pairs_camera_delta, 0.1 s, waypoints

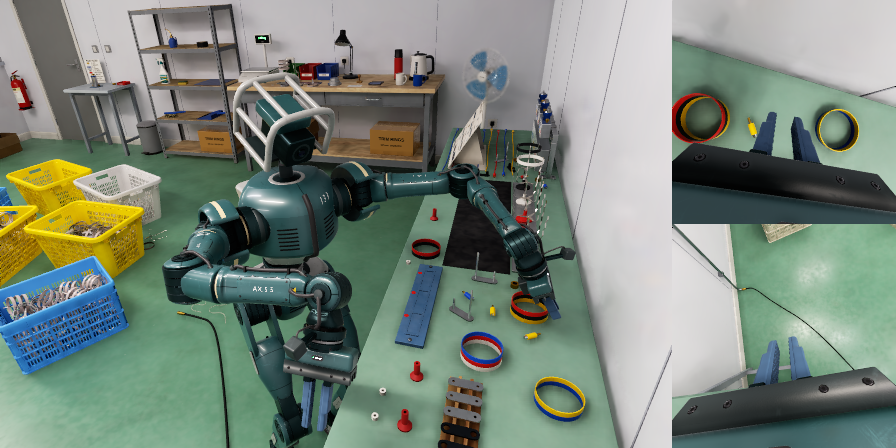R -34 316 713, -11 99 0, -96 -11 27, 15. L 542 214 1097, 52 80 29, -27 48 -83, 22. Base. Camera 887, -6 -88 -47

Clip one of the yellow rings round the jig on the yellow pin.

R: position x=+0 y=+1 z=+1 rotation rx=+0.1 ry=+0.0 rz=+0.0 | L: position x=-17 y=+45 z=-25 rotation rx=+0.0 ry=+7.8 rz=+4.5 | base forward=+0 left=+0 turn_left=+0.0
